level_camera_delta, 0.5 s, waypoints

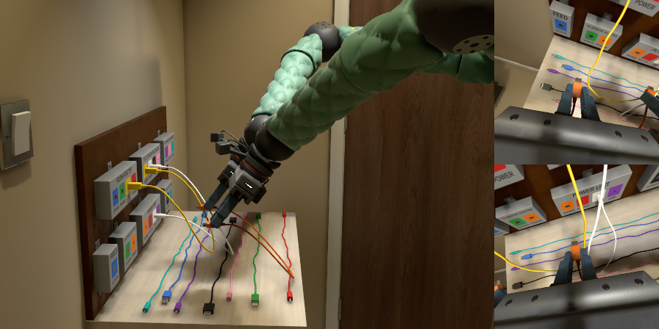R -87 347 1239, -60 80 8, 12 0 99, 16. L -64 338 1082, -60 80 -3, -4 0 100, 16. Base. Camera 1300, 0 20 98, 100 0 0

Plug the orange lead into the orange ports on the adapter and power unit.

R419551508500493500484 L443536512501511500484 B500500500
